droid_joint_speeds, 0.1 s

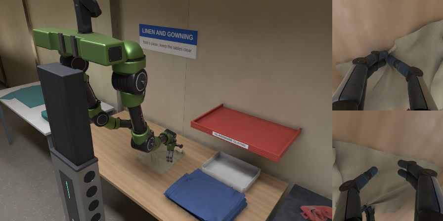R joints -14 8 65 15 -35 158, 540 -91 42, 0 0 -100, -89 -45 0, 43, tips 0 -31 145, 12 30 147, -12 30 147. L joints -8 10 58 16 -30 157, 548 137 17, 0 0 -100, 94 -34 0, 0, tips 0 7 145, 12 -7 146, -12 -9 146. Torso joints 804. Base. Camera -600 -1007 1107, 69 58 -43, 65 -76 1

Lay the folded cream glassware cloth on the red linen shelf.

[-0.01, 0.10, -0.21, 0.00, 0.06, 0.01, 0.65, 0.000, 0.000, 0.000, 0.000, 0.000, 0.000, 0.000, 0.000, 0.000, 0.00, 0.00, 0.00, 0.00, 0.00, 0.00, 1.00, 0.000, 0.000, 0.000, 0.000, 0.000, 0.000, 0.000, 0.000, 0.000, 0.000, 0.000, 0.000, 0.00]
